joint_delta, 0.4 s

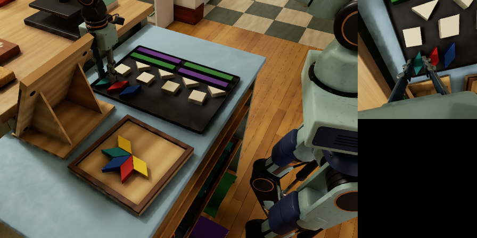R joints 20 73 25 49 -27 62 -74, 689 -122 37, 0 0 -100, -96 27 0, 31. Torso joints 405. Base. Camera 253 678 689, 17 -70 -70, -97 -23 0

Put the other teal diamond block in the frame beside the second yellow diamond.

R504479501518503504503496
